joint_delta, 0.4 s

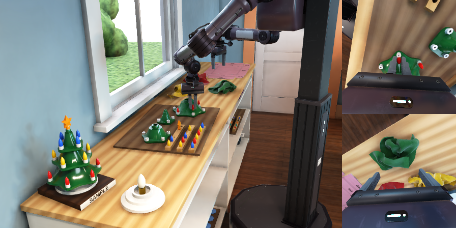R joints 29 6 14 63 -35 -93 19, 582 -311 165, 0 0 -100, 0 100 0, 110. L joints 33 39 -61 83 -69 -39 68, 414 199 69, 0 0 -100, 74 68 0, 12. Torso joints 890. Base. Camera -533 1470 626, 61 -71 -35, -77 -64 -4

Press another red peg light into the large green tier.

L493493489480533497476488 B500500500
